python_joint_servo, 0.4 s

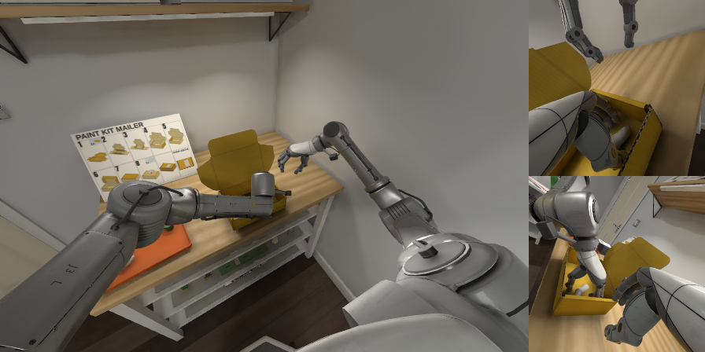R joints 22 48 2 95 87 -79 -44, 631 -399 932, 13 21 -97, 50 83 24, 44, tips 14 21 134, 25 81 136, 7 81 135, -11 81 131. L joints 82 -4 -104 66 44 -49 88, 607 -285 819, -1 0 -100, -89 46 1, 52, tips 13 -18 134, 24 -88 135, 7 -83 135, -11 -84 131. Torso joints 752. Base. Camera 131 -40 1457, 66 -32 -68, -43 -90 0
right.servo_j([0.377, 0.838, 0.035, 1.659, 1.521, -1.377, -0.776])
right.gripper.move(0.044)
right.move_thumb(0.014, 0.021, 0.134)
right.move_index(0.025, 0.081, 0.136)
right.move_middle(0.007, 0.081, 0.135)
right.move_ring(-0.011, 0.081, 0.131)
left.servo_j([1.431, -0.078, -1.816, 1.155, 0.767, -0.859, 1.535])
left.gripper.move(0.052)
left.move_thumb(0.013, -0.018, 0.134)
left.move_index(0.024, -0.088, 0.135)
left.move_middle(0.007, -0.083, 0.135)
left.move_ring(-0.011, -0.084, 0.131)
torso.move(0.752)
base.move(0.000, 0.000, 0.000)

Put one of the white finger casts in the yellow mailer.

right.move_middle(0.006, 0.081, 0.135)
left.servo_j([1.445, -0.065, -1.804, 1.180, 0.774, -0.873, 1.534])
left.gripper.move(0.050)
left.move_index(0.024, -0.083, 0.135)
left.move_middle(0.007, -0.085, 0.135)
left.move_ring(-0.011, -0.085, 0.131)
